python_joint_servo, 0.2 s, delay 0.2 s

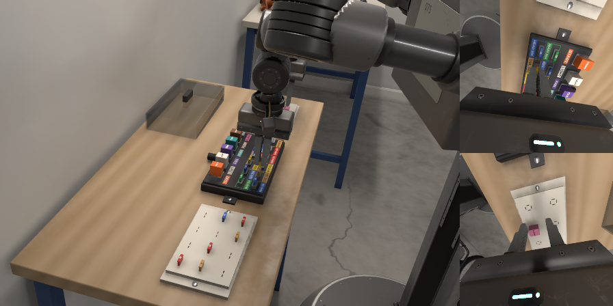R joints 106 36 -117 134 -68 -3 110, 393 -242 80, 0 0 -100, 96 -27 0, 38. L joints 102 8 -112 108 -68 6 84, 457 63 76, 0 0 -100, 96 -26 0, 4. Torso joints 712. Camera 551 938 639, -2 -85 -53, -100 -1 7
right.servo_j([1.849, 0.624, -2.044, 2.331, -1.194, -0.045, 1.913])
right.gripper.move(0.038)
left.servo_j([1.787, 0.131, -1.948, 1.878, -1.179, 0.102, 1.459])
left.gripper.move(0.004)
torso.move(0.712)

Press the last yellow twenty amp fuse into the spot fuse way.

right.servo_j([1.834, 0.707, -2.096, 2.394, -1.186, -0.112, 1.881])
left.servo_j([1.747, 0.020, -1.934, 1.812, -1.181, 0.086, 1.509])
left.gripper.move(0.000)
